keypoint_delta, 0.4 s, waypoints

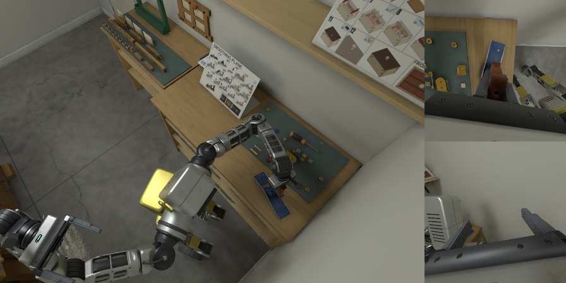R -367 638 30, 92 24 -31, -30 -7 -95, 110. L 237 1110 328, 10 98 -17, -87 0 -49, 24. Base. Camera 1321, -6 88 46, 100 7 0

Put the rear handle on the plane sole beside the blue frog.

R500500500 L513510442507500503493499491 B500500500
